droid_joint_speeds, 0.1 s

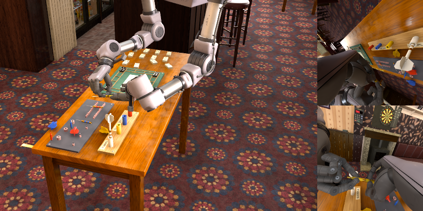R joints -14 -8 103 -152 45 167, 431 -20 190, 15 46 -88, 98 4 19, 0, tips 15 36 109, 21 53 110, 5 45 63, -12 43 56, -28 41 51. L joints 9 2 77 -125 103 -31, 414 19 204, 31 -90 -31, 84 10 53, 0, tips 18 -44 123, 21 -54 125, 5 -54 124, -12 -43 56, -28 -39 51. Torso joints 657. Base. Camera 1217 1006 940, -63 -58 -52, -69 73 2

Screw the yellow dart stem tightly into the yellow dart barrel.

[-0.01, 0.00, 0.01, 0.00, 0.00, 0.00, 1.00, 0.000, 0.000, 0.000, 0.000, 0.000, 0.000, 0.000, 0.000, 0.000, 0.000, 0.000, 0.000, 0.000, 0.000, 0.000, -0.26, -0.07, 0.56, -0.49, -0.25, -0.54, 1.00, 0.000, 0.000, 0.000, 0.000, 0.000, 0.000, 0.000, 0.000, 0.000, 0.000, 0.000, 0.000, 0.000, 0.000, 0.000, 0.000, 0.000, 0.000, 0.00]
